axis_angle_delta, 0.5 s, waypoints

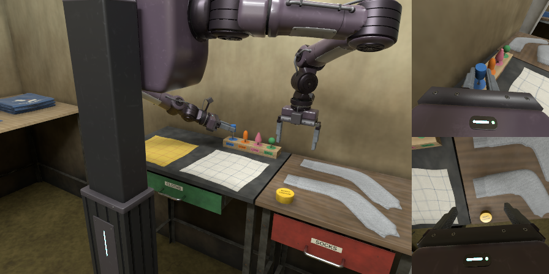R 394 -327 960, 0 0 -100, 0 -100 0, 110. L 584 16 890, 54 -76 -36, -81 -58 0, 23. Base. Camera -557 -554 1327, 79 49 -36, 53 -85 1

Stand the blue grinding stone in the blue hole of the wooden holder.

right position: 0.0 0.0 0.0; rotation: -0.68 -0.73 -0.04 0.1
left position: -0.1 0.1 -0.5; rotation: 0.40 0.54 0.74 0.9; gripper: 0.0
base: 0.0 0.0 0.0
